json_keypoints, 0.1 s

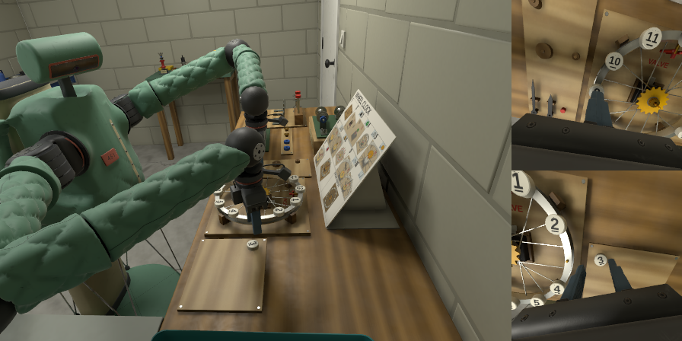R 673 -331 69, 1 1 -100, 38 -92 -1, 42. L 664 -25 80, 1 0 -100, 2 -100 0, 0. Base. Camera 779 -947 559, -13 87 -48, 99 10 -8
{"right": {"points": [672.4, -331.7, 189.2, 661.4, -302.1, 69.3, 685.0, -359.2, 69.0]}, "left": {"points": [662.8, -24.6, 199.8, 663.7, -34.6, 79.8, 663.3, -14.6, 79.8]}, "base": [0.0, 0.0, 0.000]}

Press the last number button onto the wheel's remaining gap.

{"right": {"points": [666.9, -340.2, 166.5, 653.4, -312.0, 46.6, 679.5, -368.0, 46.5]}, "left": {"points": [663.6, -23.9, 199.3, 664.3, -33.8, 79.3, 663.9, -13.8, 79.3]}}
